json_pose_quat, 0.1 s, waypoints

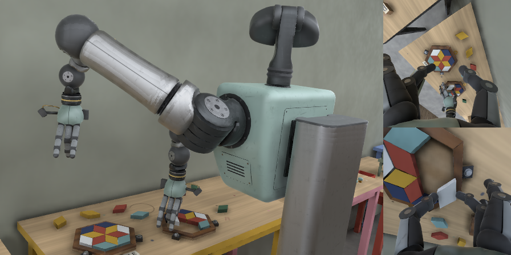R 428 -7 56, 1 0 -100, -50 86 0, 34, tips 0 -27 145, 23 78 145, 0 25 146, -23 78 145. L 582 320 302, 0 0 -100, 83 -55 0, 47, tips 0 34 145, 23 -103 129, 0 -31 147, -23 -103 129. Base. Camera -505 818 646, 72 -67 -20, -67 -74 10
{"right": {"position": [0.428, -0.007, 0.056], "rotation": [0.005, -0.261, 0.965, -0.001], "gripper": 0.034, "thumb": [0.000, -0.027, 0.145], "index": [0.023, 0.078, 0.145], "middle": [0.000, 0.025, 0.146], "ring": [-0.023, 0.078, 0.145]}, "left": {"position": [0.582, 0.320, 0.302], "rotation": [0.000, -0.880, -0.474, 0.002], "gripper": 0.047, "thumb": [0.000, 0.034, 0.145], "index": [0.023, -0.103, 0.129], "middle": [0.000, -0.031, 0.147], "ring": [-0.023, -0.103, 0.129]}, "base": [0.000, 0.000, 0.000]}

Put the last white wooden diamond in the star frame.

{"right": {"position": [0.427, -0.012, 0.050], "gripper": 0.020, "thumb": [0.000, -0.021, 0.143], "index": [0.023, 0.078, 0.144], "middle": [0.000, 0.015, 0.144]}, "left": {"rotation": [0.001, -0.881, -0.474, 0.002], "gripper": 0.048, "thumb": [0.000, 0.033, 0.145]}, "base": [0.000, 0.001, 0.000]}
